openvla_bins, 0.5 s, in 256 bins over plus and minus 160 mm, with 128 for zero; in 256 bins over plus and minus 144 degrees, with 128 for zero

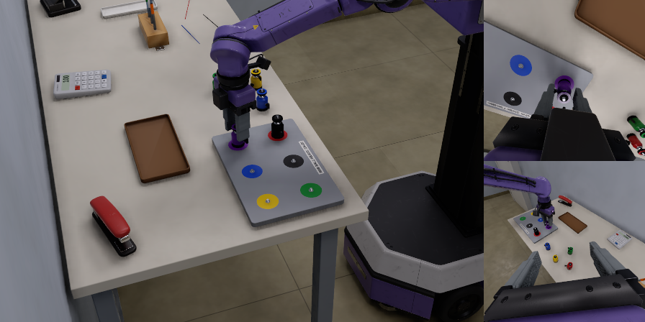R 37 -499 1585, -35 91 -20, -93 -32 15, 94. L -11 -71 1470, 5 77 64, -54 -52 66, 38. Camera 946, -5 -77 -64

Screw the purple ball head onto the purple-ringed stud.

128 128 128 128 128 128 255 128 130 130 125 87 94 103
